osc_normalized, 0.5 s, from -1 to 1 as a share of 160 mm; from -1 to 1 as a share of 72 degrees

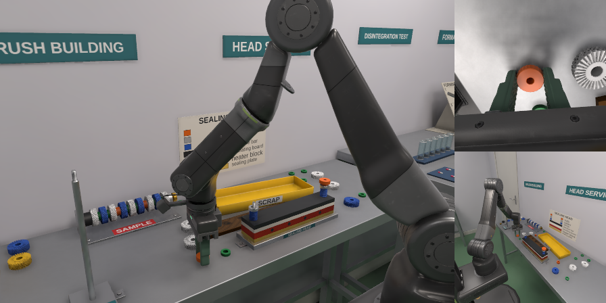R 451 255 797, 0 0 -100, 97 -22 0, 31. Base. Camera -174 582 1283, 80 -51 -30, -54 -84 0

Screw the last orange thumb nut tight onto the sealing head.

[0.001, -0.002, 0.220, -0.001, 0.001, 0.186, 0.60, 0.000, 0.000, 0.000]
